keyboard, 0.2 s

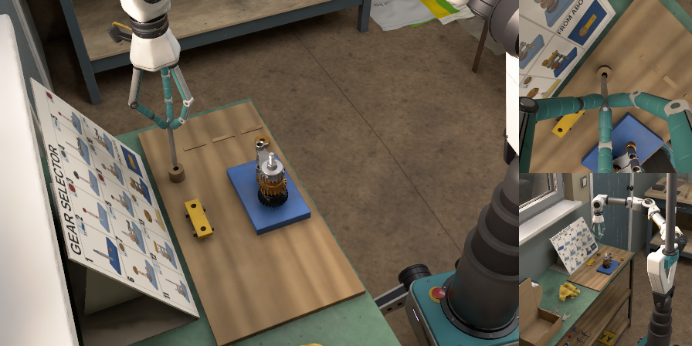R -196 745 831, 0 100 0, 85 0 52, 4, tips 0 -9 197, 6 4 198, -8 4 198. Base. Camera 911, -3 73 68, 100 4 0

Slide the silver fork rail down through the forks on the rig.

> d24 r34 s4 z19
